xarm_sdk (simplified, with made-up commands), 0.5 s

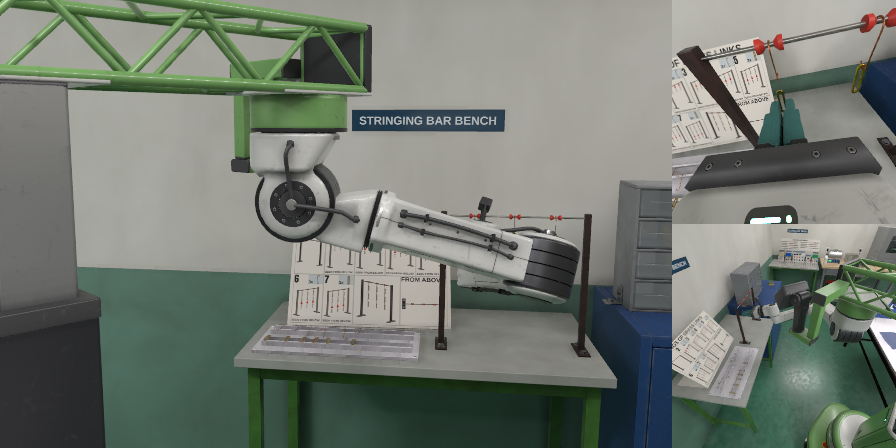R 978 130 1054, 77 58 -26, 60 -80 0, 7. Base. Camera -325 -743 1337, 69 71 -14, 71 -70 0
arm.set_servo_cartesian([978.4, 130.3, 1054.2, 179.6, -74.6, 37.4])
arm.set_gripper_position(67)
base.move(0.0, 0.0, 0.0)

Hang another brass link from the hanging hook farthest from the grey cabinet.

arm.set_servo_cartesian([993.5, 141.0, 1072.6, 179.5, -75.1, 37.5])
arm.set_gripper_position(4)
base.move(0.1, -0.2, 0.0)
